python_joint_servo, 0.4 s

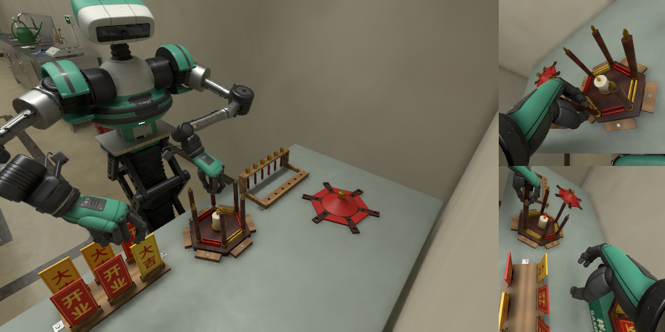R joints 69 61 -55 80 102 -74 -43, 540 -322 240, 0 1 -100, 56 83 1, 52, tips 15 13 124, 24 80 125, 6 81 125, -10 40 66, -22 39 59. L joints 70 26 -88 112 33 -97 98, 433 14 115, -1 1 -100, -96 -27 1, 6, tips 15 -35 124, 23 -54 125, 5 -58 125, -11 -43 56, -22 -42 51. Torso joints 349. Base. Camera 1018 -415 689, -57 61 -55, 73 68 -1
right.servo_j([1.198, 1.073, -0.959, 1.391, 1.779, -1.295, -0.750])
right.gripper.move(0.052)
right.move_thumb(0.015, 0.013, 0.124)
right.move_index(0.024, 0.080, 0.125)
right.move_middle(0.006, 0.081, 0.125)
right.move_ring(-0.010, 0.040, 0.066)
right.move_little(-0.022, 0.039, 0.059)
left.servo_j([1.220, 0.457, -1.530, 1.953, 0.573, -1.699, 1.712])
left.gripper.move(0.006)
left.move_thumb(0.015, -0.035, 0.124)
left.move_index(0.023, -0.054, 0.125)
left.move_middle(0.005, -0.058, 0.125)
left.move_ring(-0.011, -0.043, 0.056)
left.move_little(-0.022, -0.042, 0.051)
torso.move(0.349)
base.move(0.000, 0.000, 0.000)

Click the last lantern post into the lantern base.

right.move_ring(-0.010, 0.041, 0.065)
right.move_little(-0.021, 0.039, 0.059)
left.servo_j([1.211, 0.455, -1.538, 1.947, 0.561, -1.689, 1.715])
left.gripper.move(0.000)
left.move_thumb(0.016, -0.052, 0.118)
left.move_index(0.022, -0.046, 0.121)
left.move_middle(0.005, -0.048, 0.120)
left.move_ring(-0.011, -0.044, 0.055)
left.move_little(-0.021, -0.041, 0.051)
